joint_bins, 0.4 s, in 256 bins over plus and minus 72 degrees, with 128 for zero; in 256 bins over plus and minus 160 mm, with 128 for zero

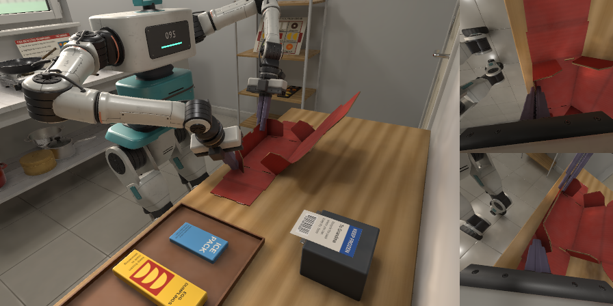R joints 80 53 -95 94 -66 58 -86, 471 -146 29, -3 58 -82, 90 37 23, 0. L joints 113 34 -131 107 -63 37 143, 448 70 57, 5 -42 -91, 100 2 4, 2. Torso joints 323. Base. Camera 867 -748 480, -49 72 -50, 84 54 -5

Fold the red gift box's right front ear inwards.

131 115 124 128 126 123 150 1 128 128 128 128 128 128 128 0 126 128 128 128
